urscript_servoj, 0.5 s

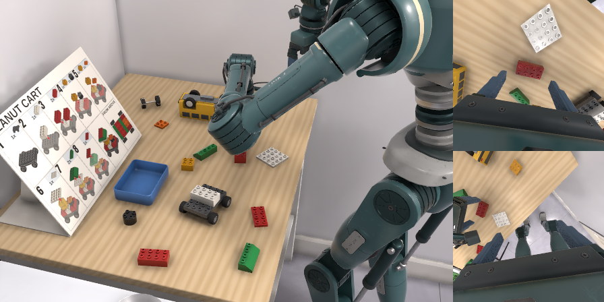R joints 121 -4 -134 107 -62 42 -94, 352 14 214, 0 0 -100, 0 -100 0, 110. L joints 32 41 -55 102 49 -90 -85, 401 211 65, -1 1 -100, -73 68 1, 87. Torso joints 466. Base. Camera -422 977 840, 61 -53 -59, -66 -76 1
servoj([2.1200, -0.0776, -2.3357, 1.8724, -1.0837, 0.7282, -1.6399]) # right
rq_move(0) # right
servoj([0.5601, 0.7207, -0.9576, 1.7830, 0.8564, -1.5670, -1.4837]) # left
rq_move(52) # left
set_torso([0.466])
set_base([0.000, 0.000, 0.0000])

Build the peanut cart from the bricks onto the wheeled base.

servoj([0.5436, 0.7093, -0.9693, 1.7471, 0.8359, -1.5262, -1.4927]) # left
set_base([0.000, 0.000, -0.0002])
